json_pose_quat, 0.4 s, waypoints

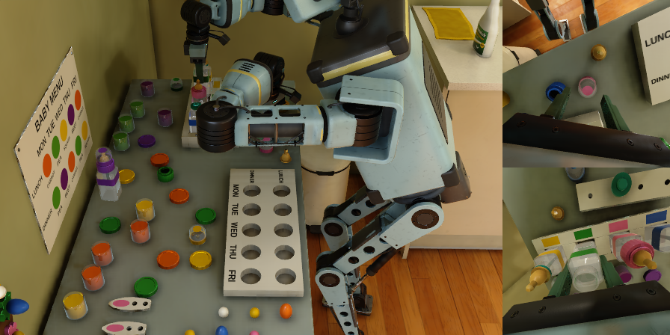R 566 -136 125, -1 -1 -100, -18 98 -1, 47. L 321 41 69, 0 0 -100, 43 90 0, 57. Base. Camera 92 1408 1050, 15 -76 -63, -98 -20 0
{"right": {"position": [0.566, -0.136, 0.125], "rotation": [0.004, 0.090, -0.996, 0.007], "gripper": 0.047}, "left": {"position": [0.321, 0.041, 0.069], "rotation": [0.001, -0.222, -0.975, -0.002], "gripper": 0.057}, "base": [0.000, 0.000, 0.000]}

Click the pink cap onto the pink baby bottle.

{"right": {"position": [0.566, -0.136, 0.100], "rotation": [0.004, 0.094, -0.996, 0.004], "gripper": 0.036}, "left": {"position": [0.320, 0.043, 0.059], "rotation": [0.001, -0.220, -0.975, -0.002]}}
